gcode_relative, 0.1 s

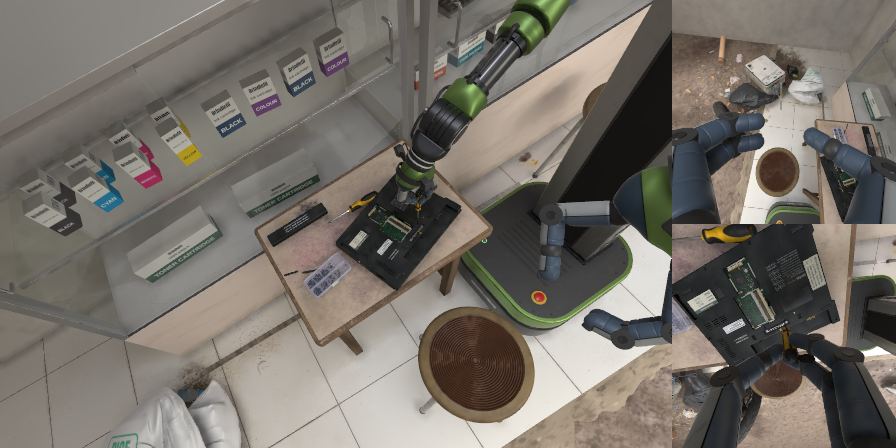R 442 -174 811, -5 -1 -100, -100 4 5, 0, tips 0 -7 144, 12 13 146, -12 5 146. L 558 202 1234, 76 0 -64, 1 -100 1, 38, tips 0 28 129, 12 -27 130, -12 -27 130. Camera 734 207 1608, -10 -48 -87, -84 51 -18

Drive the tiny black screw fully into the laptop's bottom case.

T1 G91 G1 X-1.3 Y-0.2 Z0.0 A-0.1 B-0.3 C-8.2 S0.0
T2 G91 G1 X0.0 Y0.0 Z0.0 A0.0 B0.0 C0.0 S37.3
